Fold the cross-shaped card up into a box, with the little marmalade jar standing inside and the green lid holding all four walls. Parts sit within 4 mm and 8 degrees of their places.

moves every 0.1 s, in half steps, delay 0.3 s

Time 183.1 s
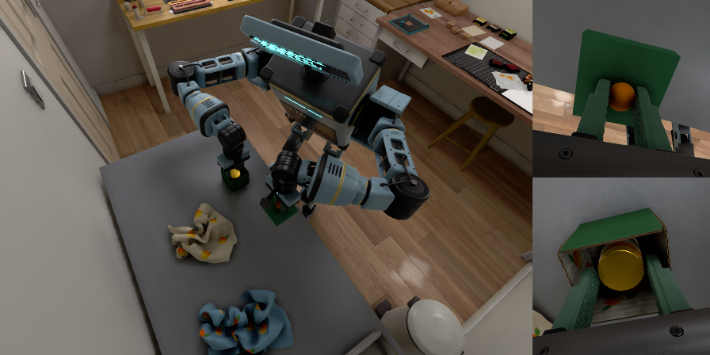C557 R477722395500600500579500562047e428660455 L517702351501600500441500580023e592650333

R500438500e502470504 Le503502500
R502436501e503470502 Le500500500
R500440497e504468501 L499496502
R490470497501494498500e502484504 L494502511
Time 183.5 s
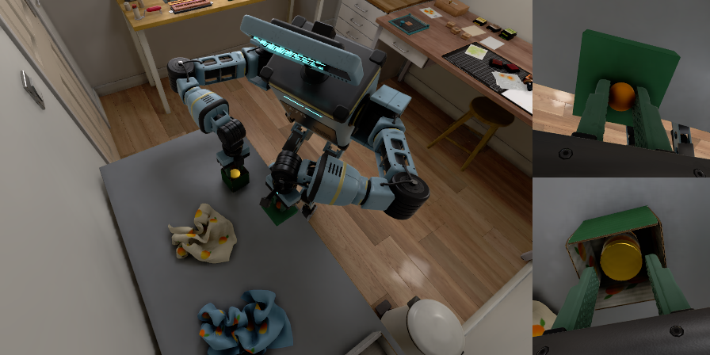C557 R477715395500600500579500562047e429655455 L517702351501600500441500580023e592651333

R476490492500488500500e498498506 L483500522e479494504
R454502485502482501500e495510506 L469502547
R435496473500478500500e494504511 L453494567500498503500
R418504469501476498500 L447504583
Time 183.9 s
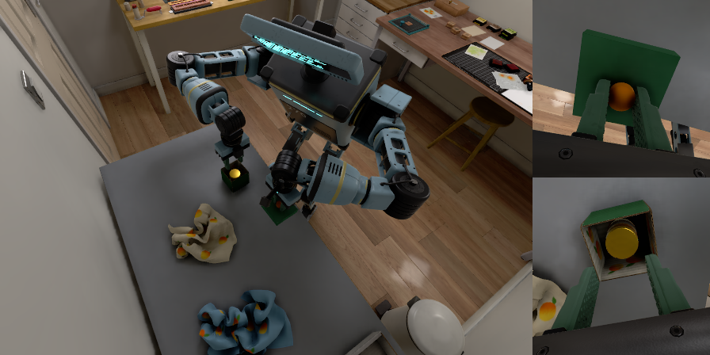C557 R475706395500600500577500564047e429652457 L516702353501600500441500580023e590651334

R408500465500476500500 L440500588500498500500
R405500462499476502500 L443500584500496500500
R405500462499476502500 L450500575e430490532
R414500467499476502500 L464500553502498501500
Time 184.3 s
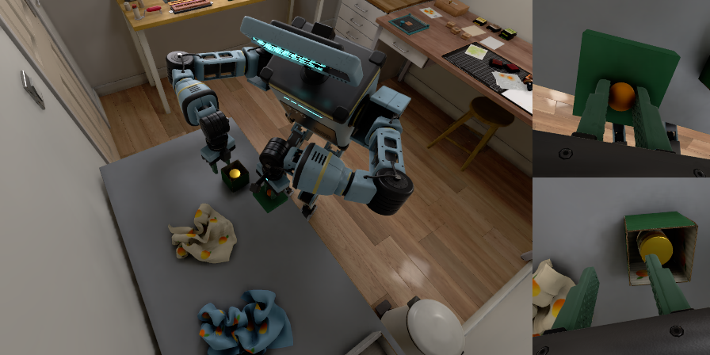C557 R460705388500600501565499576047e428653458 L506702368500600500440500580023e575648338

R426500471500476500500 L479500534
R446500479500480500500 L491500515500498500500
R468500486499484502500 L496500505
R486500495 L500500500
